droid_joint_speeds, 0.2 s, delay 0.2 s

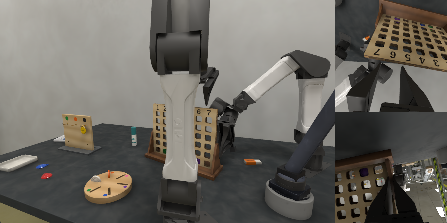R joints 45 4 129 15 34 -53, 217 25 59, -37 80 -48, -91 -42 0, 8. L joints 43 -4 81 75 78 -20, 268 78 252, 20 -48 -86, 92 40 -1, 48. Camera -186 465 317, 86 -49 -17, -49 -87 0

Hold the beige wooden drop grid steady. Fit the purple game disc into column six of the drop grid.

[0.00, 0.00, 0.00, 0.00, 0.00, 0.00, 1.00, 0.06, 0.00, -0.25, 0.19, 0.00, 0.09, 0.36]
